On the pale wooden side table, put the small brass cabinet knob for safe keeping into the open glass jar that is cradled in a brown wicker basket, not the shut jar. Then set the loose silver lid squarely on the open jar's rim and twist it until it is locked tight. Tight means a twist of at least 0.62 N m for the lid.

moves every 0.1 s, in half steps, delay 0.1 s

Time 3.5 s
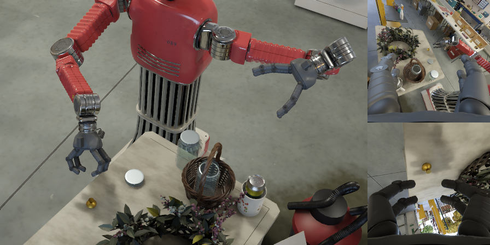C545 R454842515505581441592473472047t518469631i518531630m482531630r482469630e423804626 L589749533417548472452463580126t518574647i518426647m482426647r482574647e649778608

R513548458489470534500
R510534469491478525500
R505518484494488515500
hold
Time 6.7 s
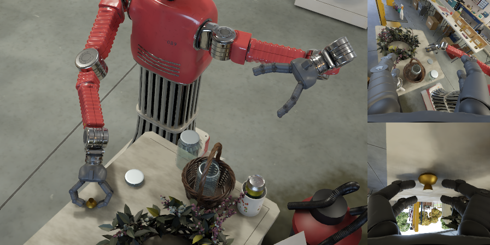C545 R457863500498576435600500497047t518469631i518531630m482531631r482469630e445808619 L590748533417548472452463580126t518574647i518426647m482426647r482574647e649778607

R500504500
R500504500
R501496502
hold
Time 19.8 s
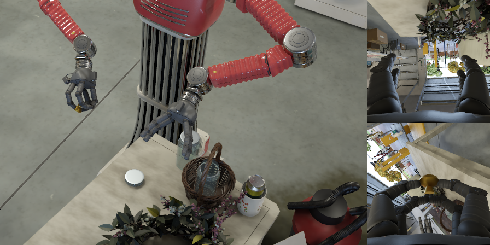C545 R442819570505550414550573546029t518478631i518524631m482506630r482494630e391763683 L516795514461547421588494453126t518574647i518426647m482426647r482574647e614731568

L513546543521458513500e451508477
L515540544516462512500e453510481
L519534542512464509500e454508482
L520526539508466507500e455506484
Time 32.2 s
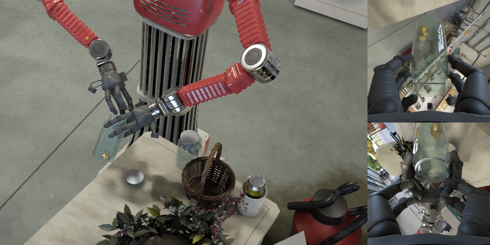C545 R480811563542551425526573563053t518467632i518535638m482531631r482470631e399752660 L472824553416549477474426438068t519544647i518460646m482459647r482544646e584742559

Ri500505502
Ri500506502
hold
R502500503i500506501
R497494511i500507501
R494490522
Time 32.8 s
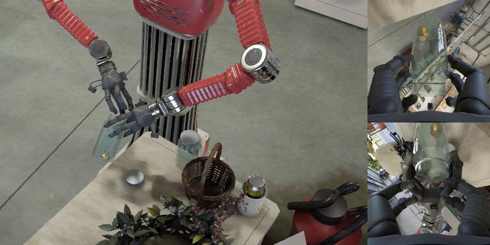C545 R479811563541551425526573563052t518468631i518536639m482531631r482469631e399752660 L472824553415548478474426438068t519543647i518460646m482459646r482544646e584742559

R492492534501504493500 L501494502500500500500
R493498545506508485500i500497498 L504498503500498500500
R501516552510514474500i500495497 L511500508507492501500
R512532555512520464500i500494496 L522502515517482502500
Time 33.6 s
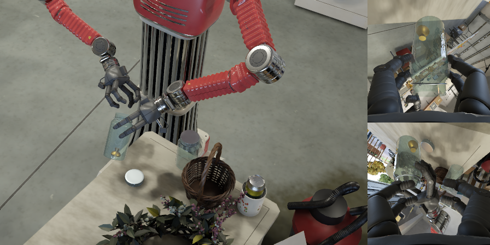C545 R482822583544545422565544562050t518468631i518534634m482531631r482469631e398773682 L480826558420552470491441420068t519543647i518460646m482459646r482544646e589743560

R526558559516526450500i500498498 L547508531536460503500e523510508
R524556555516526455500i500499499 L548508528537460505500e528510509
R520546544512520464500 L548506528537462505500e527512512
R516534532509514475500 L547506526536462503500
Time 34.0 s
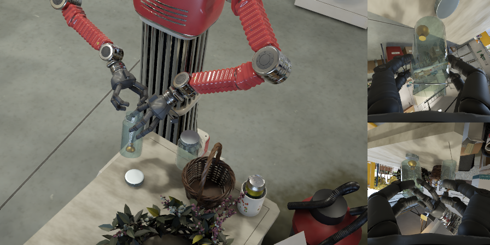C545 R487834595543539419586510551048t518468631i518532631m482531631r482469631e409793703 L490828563429560463519465408068t519544647i518460646m482459647r482544646e594745561

R508518518506510485500 L545508527536462503500
R504504507502504495500 L544510526534462504500
L539514524530466504500
L531518519524474502500
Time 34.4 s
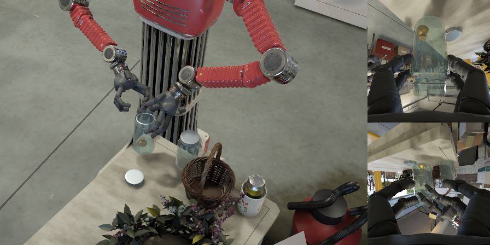C545 R489838598543537418589501546048t518468631i518532631m482531631r482469631e415799711 L500831569438568461546490412068t519544647i518460646m482459647r482544646e601748564

L518524513514484501500
L511528508507492501500
L505526504
L503518501502500499500
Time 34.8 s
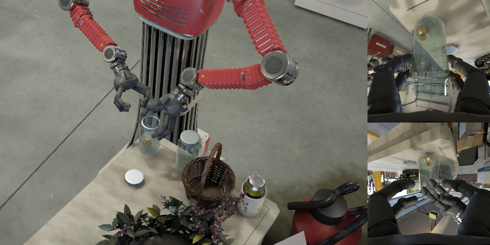C545 R489838598543537418589501546048t518468631i518532631m482531631r482469631e415799711 L504838571442572461555499416068t519544647i518460646m482459647r482544646e603752566

L501512502
L500506500500500500500
hold
hold
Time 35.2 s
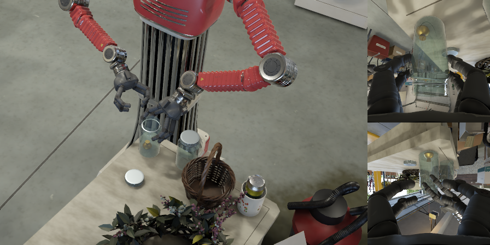C545 R489838598543537418589501546048t518468631i518532631m482531631r482469631e415799711 L504841571442572462555500416068t519544647i518460646m482459647r482544646e602754566

L501496502
hold
Rt500498502i500502502m500502502r500497502 L501498502t500488499i501519497m501519497r501482498
Rt500495507i500506507m500506507r500494507 Lt500496500i500506500m500507500r500494500
Rt500492510i500509511m500509511r500491511 L501500502t500501500i500499500m500499500r500501500
Rt500491513i500507512m500507512r500493512
Rt500490509i500510509m500511509r500490509 L501496502t500501500i500499500
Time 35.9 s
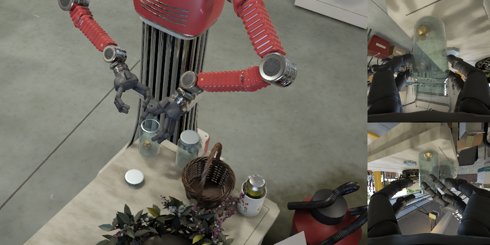C545 R489838598543537418589501546062t518461639i518539639m482539639r482461639e415799711 L504841571442572462555500416071t519545647i518458647m482458647r482545646e602754567

Rt500490505i500511505m500511505r500489505 L505480504m500499500r500501500e503486496
Rt500490501i500512502m500512502r500488502 L507460505t500503500i500498500m500498500r500503500
Rt500489500i500512501m500511501r500488501 L511438508t500507500i500492500m500492500r500507500
Rt500489500i500510500m500510500r500490500 L514430508502498499500t500509500i500489500m500489500r500509500
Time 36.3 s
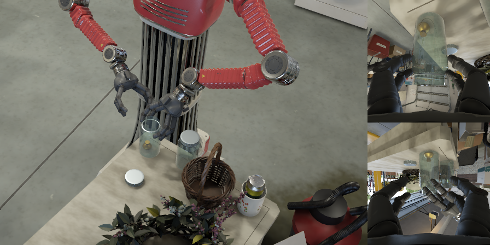C545 R489838598543537418589501546087t518449646i518552646m482552646r482448646e415799711 L505835572442572462555500416074t519547647i518457647m482456647r482547646e603751566

Rm500507500r500493500 L511430499504492500500i500489500m500490500
L505438488506486499500
L491458468514476497500i500497500r500501500
L479480450520464495500e462476478
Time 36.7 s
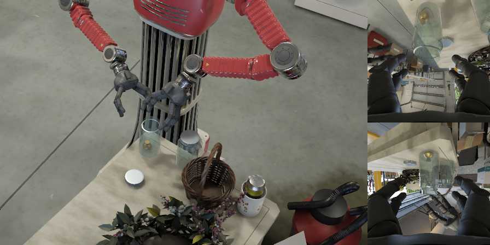C545 R489838598543537418589501546104t518440646i518560647m482560646r482440647e415799711 L507822571446574460561502421094t519555647i518445647m482445647r482555646e608744566

L470494434525454495500e443478472
R501500497 L467504429528450493500e438488475
R507504487 L466512432528448493500e437496478
R516510475 L469518437529448495500
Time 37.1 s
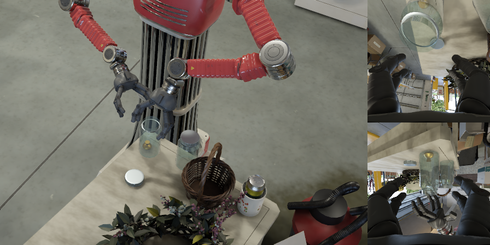C545 R489838597543537418589501546104t518440646i518560646m482560646r482440647e416799710 L501822556462584460584513448094t519555647i518445647m482445647r482555646e598740562

R523518460 L473530444531446494500
R526526451 L480542456530448492500
R529528445 L484550463530446492500
R529528445502500499500 L486554467528446493500
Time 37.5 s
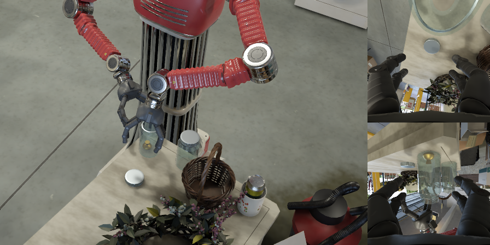C545 R494843588543537418589501546104t518440646i518560646m482560646r482440647e421802703 L496830545481593469598516488094t519555647i518445647m482445647r482555646e584742559

R527524450 L486556471529446495500
R526520456 L486556471529448495500
R522518462 L488554470528450493500e440534508
R518514467 L489550472525454495500e441534510
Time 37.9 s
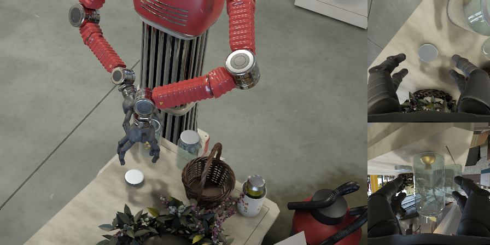C545 R499849577543538418589500546105t518440646i518560646m482560646r482440647e429805692 L493843539495599486595509530094t519555647i518445647m482445647r482555646e572750559

R514508476 L492540477520460495500e454530512
R511504482 L496528484514470497500e465524511
R505502493 L498514492506484499500
L499502498503496501500
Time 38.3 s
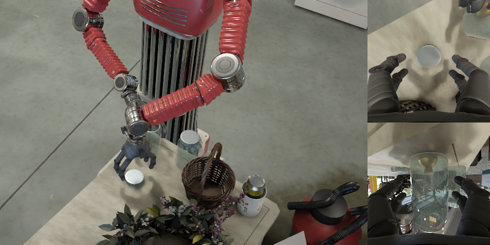C545 R502851572543538418589500546105t518440646i518560646m482560646r482440647e433805687 L492851535500600500584500554094t519555647i518445647m482445647r482555646e561756561

R501498502 L501498502
hold
hold
hold
hold
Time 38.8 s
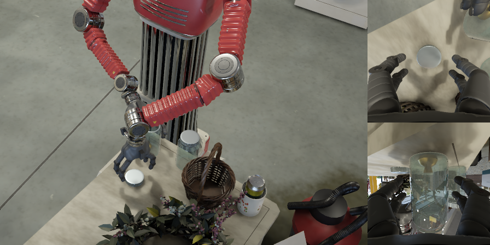C545 R502851572543538418589500546105t518440646i518560646m482560646r482440647e434805686 L492852535500600500584500555094t519555647i518445647m482445647r482555646e561757562

hold
L501496497
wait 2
L501498502
hold
Rt500505500i500498500m500498500r500502500 L501500502t500497500i500501500m500501500r500498500
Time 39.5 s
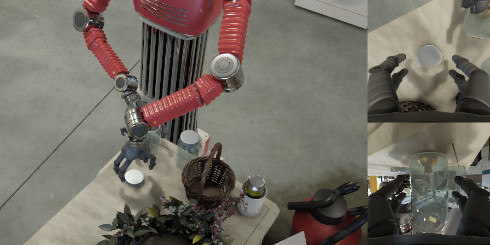C545 R502851572543538418589500546105t518440646i518560646m482560646r482440647e434805686 L492852535500600500584500555094t519555647i518445647m482445647r482555646e561757562

Rt500508500i500495500m500495500r500505500 L501506502t500494500i500505500m500504500r500494500
Rt500507500i500495500m500495500 L501516502
Rt500503500i500494500m500494500r500505500 L498526501499500498500i500505500m500505500r500494500
Ri500494500m500494500r500505500 L498530501i500505500m500505500r500494500
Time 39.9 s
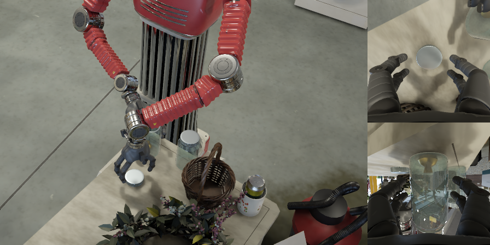C545 R502851572543538418589500546093t518447646i518556646m482556646r482444647e433805686 L492855535500600500584500555085t519550647i518449647m482448647r482550646e560758562

Ri500494500m500494500r500505500 L501530502i500505500m500505500r500494500
Rt500501500i500494500m500494500r500505500 L501528502t500499500i500505500m500505500r500495500
Rt500502500i500494500m500494500r500505500 L501522502t500497500i500505500m500505500r500495500
Rt500503500i500494500m500494500r500505500 L501514502t500496500i500505500m500505500r500495500
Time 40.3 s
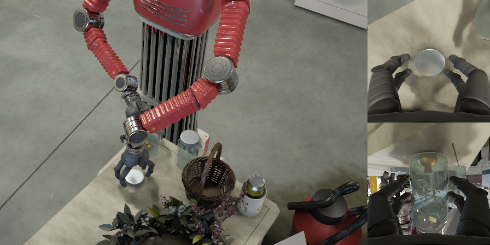C545 R502851572543538418589500546086t518447646i518549646m482549646r482449646e433805686 L491861535500600500584500555079t519549647i518454647m482454647r482544646e557762564

Rt500504500i500495499m500495499r500505500 Lt500496500i500505500m500505500r500495500
Rt500504500i500495496m500499500r500505499 L501500502t500497500i500505500m500505500r500495500
Rt500504500i500494494r500503499 Lt500496500i500505500m500505500r500495500
Rt500504500i500499500r500501500 Lt500495500i500505500m500505500r500495500
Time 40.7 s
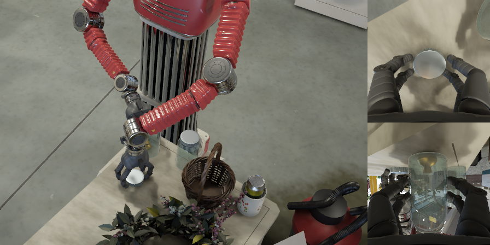C545 R502851572543538418589500546076t518452646i518544644m482546646r482453646e434805686 L492863535500600500584500555068t519544647i518460647m482459647r482539646e556763565

Rt500504500r500500501 Lt500495500i500505500m500505500r500495500
Rt500504498 Lt500495500i500505500m500505500r500495500
Rt500504497 Lt500495500i500500499m500505500r500501500
R500498500t500507500i500487499m500489500r500512500 Lt500495500i500499500m500505500r500501500
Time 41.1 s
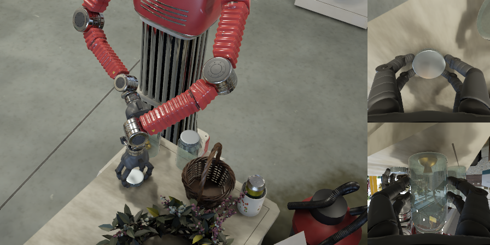C545 R502851572543538418589500546073t518456646i518545645m482546646r482453647e433805686 L492863535500600500584500555059t519538647i518463647m482464647r482536647e556763565

Rt500521498i500467492m500467494r500533494 Lt500494499i500509498m500509498r500491498
Rt500534493i500450481m500450484r500550484 Lt500480496i500531492m500529492r500470492
R501498502t500539490i500448478m500447480r500554480 Lt500467489i500547481m500546480r500454481
R501500502i500449479m500448482 Lt500463485i500550476m500550475r500450476
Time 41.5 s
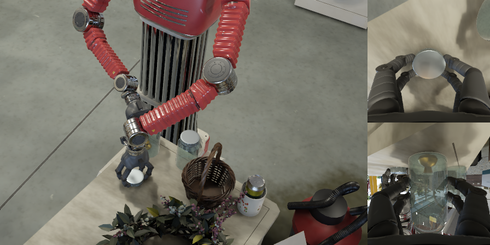C545 R502851572543538418589500546068t518457646i518541644m482542646r482456647e433805686 L492863535500600500584500555055t519536647i518465646m482467646r482534646e556763565

Rm500449482r500553481 Lt499463486i500549477m500549476r500451477
L500494500i500550477
R500502500503500501500 L501482502500498500500
L502464503498492501500
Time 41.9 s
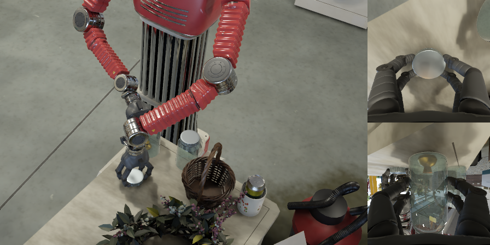C545 R502851572543538418589500546068t519458646i518541644m482542646r482456647e434805686 L492862535500600500584500555053t519535646i518465646m482468646r482532646e556763565

L504442507498480501500e526466481
L506422515500464500500e534456479
L509404525502440499500e541452479
L512394530500422500500e548456483
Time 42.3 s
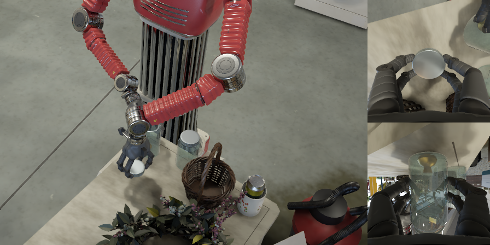C545 R502851572543539418589500546068t519458646i518541644m482542646r482456647e433805685 L492849537500600499571500571053t519535646i518465646m482468646r482532646e562757561

L515390535500412500500e554472490
L515398540503412501500
L519412547500414500500
L522434556500420500500
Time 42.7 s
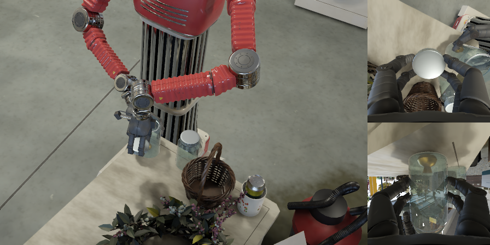C545 R502851572543539418589500546068t519458646i518541644m482542646r482456647e433805685 L495827545500600499515501599053t519535646i518465646m482468646r482532646e573749559

L527462569502428499500
L531486576502438499500e534502504
L531500581502444499500e528506505
L530504577500450500500
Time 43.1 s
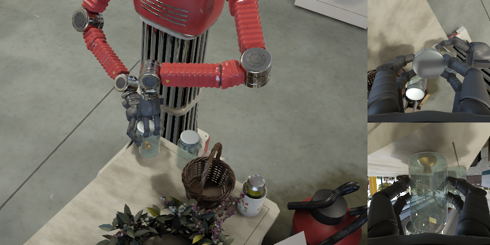C545 R502851572543539418589500546068t519458646i518541644m482542646r482456647e433805685 L501821560500600499465501594053t519535646i518465646m482468646r482532646e581748559

L527506565500460500500
L521504550502470499500
L512502530502482499500
hold
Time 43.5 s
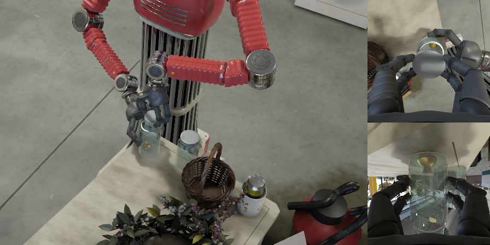C545 R502851572543539418589500546068t519458646i518541644m482542646r482456647e433805685 L506822572500600499441501581053t519535646i518465646m482468646r482532646e586750561

hold
hold
hold
L497498499
L494498497
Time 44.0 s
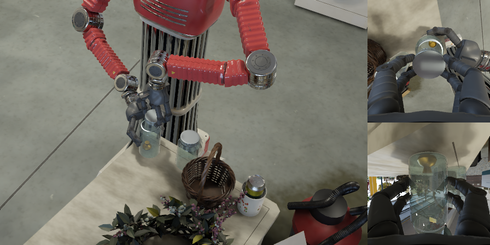C545 R502851572543539418589500546068t519458646i518541644m482542646r482456647e433805685 L506822573501600500441501580053t519535646i518465646m482468646r482532646e586750561

L491500496500498500500
L491500496
L491500496
L491500496
